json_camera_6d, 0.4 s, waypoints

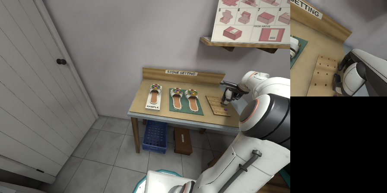R 597 42 740, 0 77 64, 55 -53 64, 7, tips 24 46 155, 25 87 157, 9 62 105, -14 57 94, -30 56 84. Base. Camera 1364, 0 -77 -64
{"arm": {"position": [0.597, 0.042, 0.740], "rotation": [-0.835, -0.350, 0.425, 0.550, -0.531, 0.644], "gripper": 0.007, "thumb": [0.024, 0.046, 0.155], "index": [0.025, 0.087, 0.157], "middle": [0.009, 0.062, 0.105], "ring": [-0.014, 0.057, 0.094], "little": [-0.030, 0.056, 0.084]}, "base": [0.000, 0.000, 0.000]}

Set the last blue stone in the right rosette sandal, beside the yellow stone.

{"arm": {"position": [0.594, 0.051, 0.749], "rotation": [-0.835, -0.350, 0.424, 0.550, -0.531, 0.645], "gripper": 0.000, "thumb": [0.024, 0.049, 0.155], "index": [0.026, 0.078, 0.157], "middle": [0.009, 0.062, 0.105], "ring": [-0.014, 0.057, 0.094], "little": [-0.030, 0.056, 0.084]}, "base": [0.000, 0.000, 0.000]}
